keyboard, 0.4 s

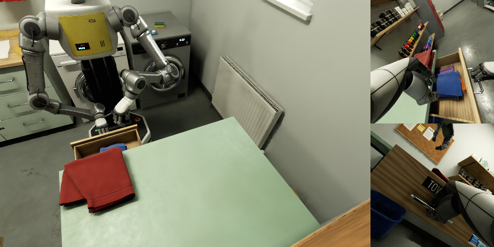R -451 1072 786, 28 71 -65, 28 -71 -65, 0, tips 17 43 134, 25 53 134, 6 54 133, -11 58 130. L -297 825 734, -2 100 -3, 63 4 78, 25, tips 15 -30 134, 25 -71 135, 6 -71 136, -11 -72 132. Base. Camera 1748, 3 75 66, 100 -5 0

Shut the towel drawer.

R> d15 f1 s35 ring 0 -1 0
